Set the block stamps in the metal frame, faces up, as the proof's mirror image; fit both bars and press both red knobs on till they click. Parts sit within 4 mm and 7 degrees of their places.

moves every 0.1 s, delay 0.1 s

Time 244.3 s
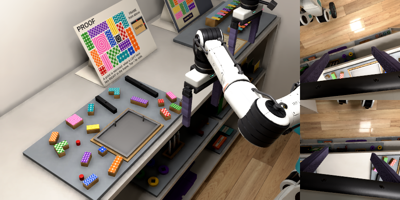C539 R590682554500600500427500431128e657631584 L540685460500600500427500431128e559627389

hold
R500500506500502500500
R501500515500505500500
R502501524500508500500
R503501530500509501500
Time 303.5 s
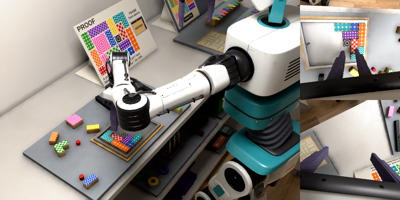C539 R550682607499600501407499463128e624633613 L467727491493599486458484411034e488652427

L456500516507472498500
L461504515508472499500e491506515
L469507512507474501500e494502511
L477507508506479502500
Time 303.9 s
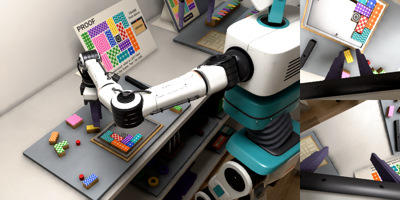C539 R550682608499600501407499463128e624633613 L449727498501600496499496400034e484656434

L487505503503488501500
L496502501501496501500
hold
hold
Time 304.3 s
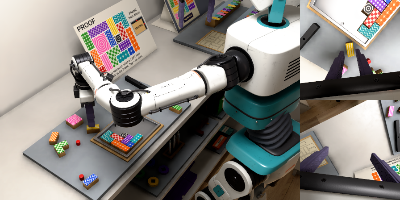C539 R550682608499600501407499463128e624633613 L444729500500600500515500401034e484657436

L500509499500500500500
L501517499500499500500
L501518500
L500516501
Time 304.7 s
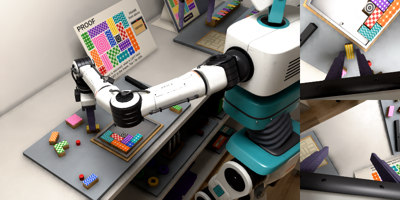C539 R550682608499600501407499463128e624633613 L445734499500600500516500401034e484657436

L500510500
hold
hold
L500500500500500500478
hold
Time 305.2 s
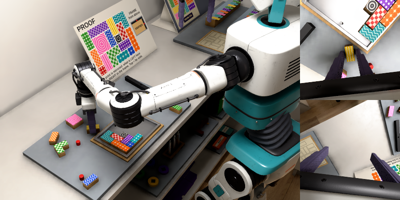C539 R550682607499600501407499463128e624633613 L445737499500600500516500401034e484658436

L500501500
hold
hold
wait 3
L500487500
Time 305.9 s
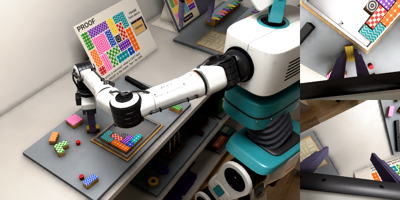C539 R550682607499600501407499463128e624633613 L445737500500600500516500401023e484658436

L502474500500501500500
L509473499500509500500
L518479498500518500500
L528486496500525500500
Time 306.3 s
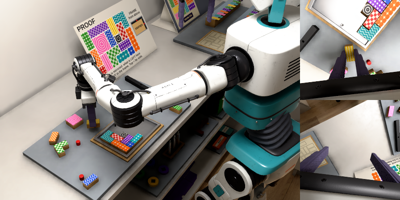C539 R550682608499600501407499463128e624633613 L446729499500600500510500400023e484656434

L535492496500528500500
L536499496500529499500
L533504496499528499500
L526507497499525499500
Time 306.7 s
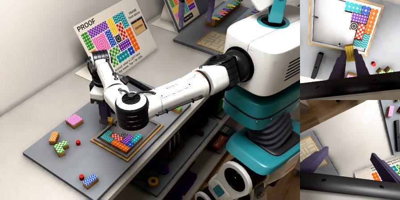C539 R551682607499600501407499463128e624633613 L460725497499600501469500405023e488652427

L518507498500522499500
L509504499500513499500
hold
hold
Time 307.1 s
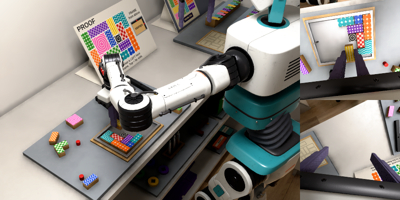C539 R550682607499600501407499463128e624633613 L469727496500600500441500419023e490651425

L500500500
L500501500
L500505500
L500509501
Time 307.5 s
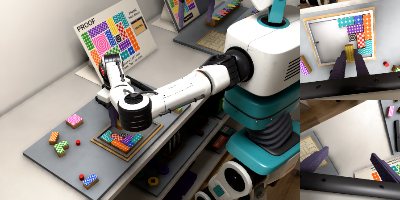C539 R550682607499600501407499463128e624633613 L469728496500600500441500419023e490651425

L500513501
L500515500
L501512499
L501509498
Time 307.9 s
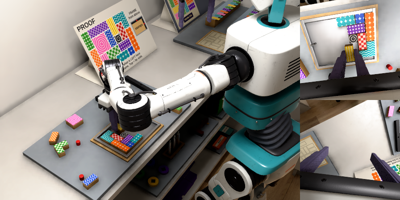C539 R550682608499600501407499463128e624633613 L469734497500600500441500419023e489652426

L501506499
L501503499500500500510
L500501500500500500506
hold
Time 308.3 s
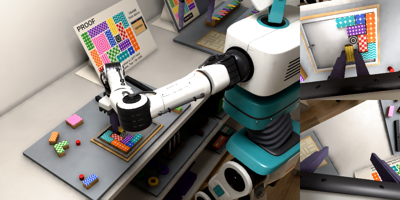C539 R550682608499600501407499463128e624633613 L469736496500600500441500419023e489652426

L500500500
L500500499499500501500
L500499499496500504500
L500498500492500506500
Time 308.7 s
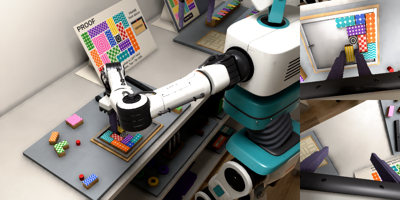C539 R550682607499600501407499463128e624633613 L469736496499600499441498419029e489652426

L500498501490500507500
L500498501489500507500
L500497500489500507500
L500497500490500507500
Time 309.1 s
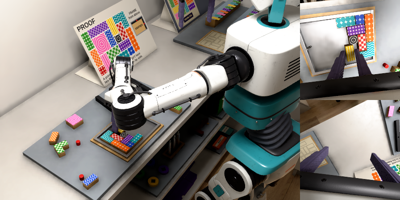C539 R550682608499600501407499463128e624633613 L469735496488598483442480421029e485657432

L498498498494500505500
L496500495
L496500493
L495500493
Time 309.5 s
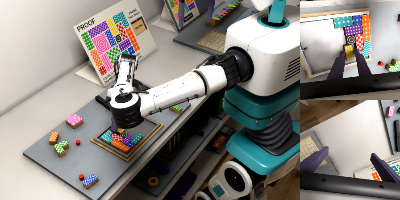C539 R550682607499600501407499463128e624633613 L468734495482596476444470423029e484660437

L496500495
L498500497
L499500498
hold
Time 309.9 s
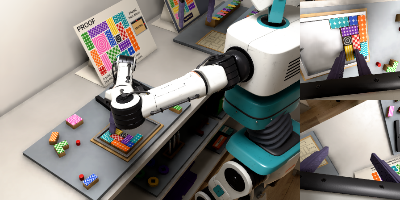C539 R550682607499600501407499463128e624633613 L467734493482596476444471423029e484658435

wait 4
L500501499
hold
hold
hold
L501492501504500497500
L500483501507500495529
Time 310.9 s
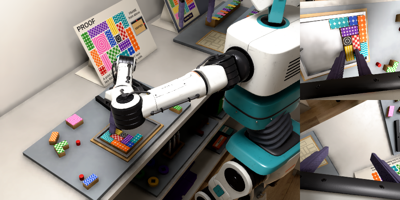C539 R550682608499600501407499463128e624633613 L467734493483596477443472423029e484658434

L490480498506502495500
L478483494504505496500
L466488489504507497500
L457493486504508498500
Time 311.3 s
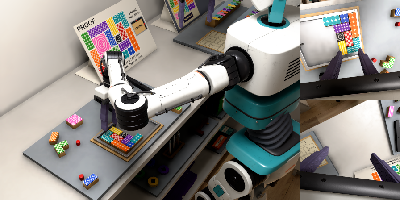C539 R550682608499600501407499463128e624633613 L460726491489598486438483424058e487653429

L454497484503508497500
L453499484503508497500
L453500485504509497500
L454501485503509498500
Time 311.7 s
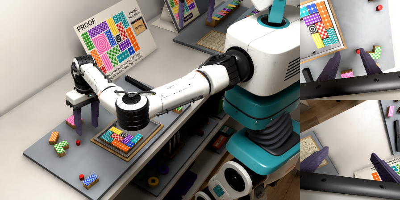C539 R550682608499600501407499463128e624633613 L440725484494600493428491431059e488652427

L457503486503508498500
L461506487503508497500
L469509490502508498500e490507519
L479511493501506499500e492504516
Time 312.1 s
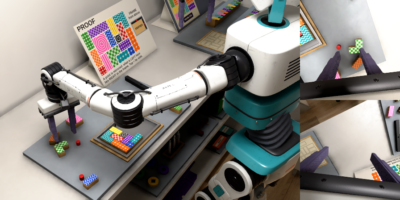C539 R550682607499600501407499463128e624633613 L421726478499600499420499441059e484657434

L489507497501503500500
L497503499500501500500
hold
hold
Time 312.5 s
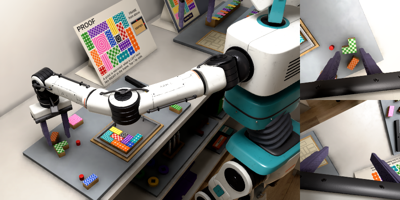C539 R550682608499600501407499463128e624633613 L417729477500600500417501444059e482658439

L500508500
L500516500
L500518501500501501500
L500516501500501501479
